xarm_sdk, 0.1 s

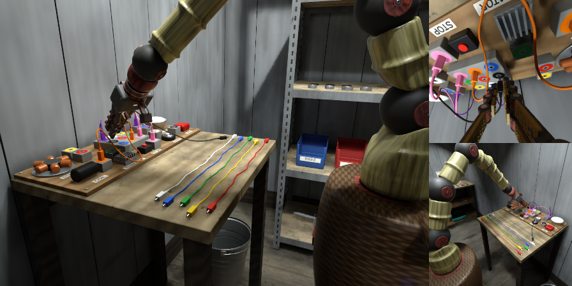R 790 98 85, 67 -22 -70, 34 94 2, 11. Base. Camera 191 737 310, 37 -87 -31, -92 -39 0
arm.set_servo_cartesian([789.8, 98.1, 84.7, 178.0, 45.3, 158.8])
arm.set_gripper_position(68)
base.move(0.0, 0.0, 0.0)

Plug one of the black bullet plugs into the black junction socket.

arm.set_servo_cartesian([789.2, 97.6, 82.7, 178.1, 45.3, 158.9])
arm.set_gripper_position(3)
base.move(-0.1, 0.0, 0.0)
